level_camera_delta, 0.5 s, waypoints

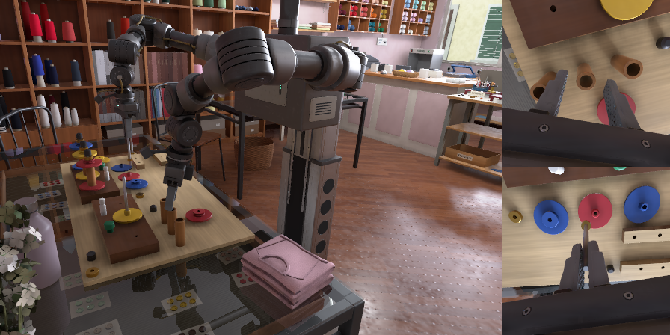R -437 357 1223, 0 100 0, -63 0 78, 7. L -204 434 852, -20 98 -1, -6 0 100, 47. Base. Camera 548, 1 36 93, 100 -4 0

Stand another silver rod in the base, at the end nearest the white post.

R544503304500496500493 L500500500500500500500
